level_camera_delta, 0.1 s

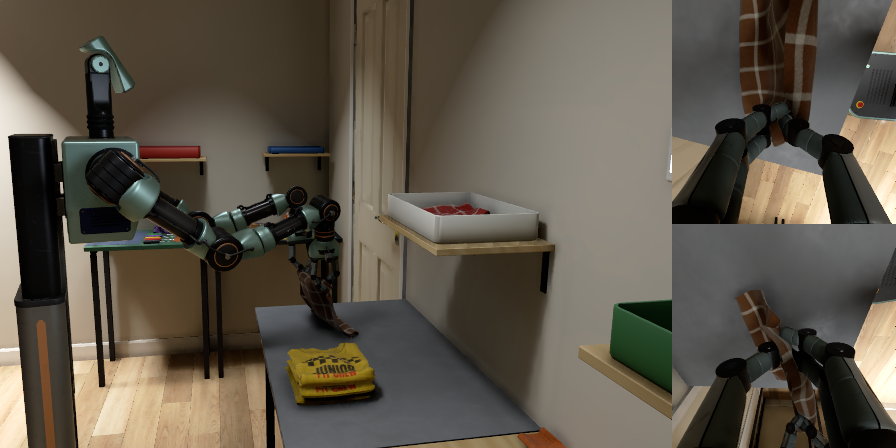R -31 489 1682, 0 99 16, -97 4 -25, 0, tips 0 -2 145, 12 4 146, -12 3 147. L -99 488 1843, 12 97 -21, -91 3 -41, 0, tips 0 0 143, 12 -4 147, -12 -4 147. Base. Camera 1413, 0 18 98, 100 -1 0

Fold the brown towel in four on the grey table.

R489516493502500501500t500525483i500481490m500478488 L489516494499497500500t500479486i500520489m500520488 B500500500
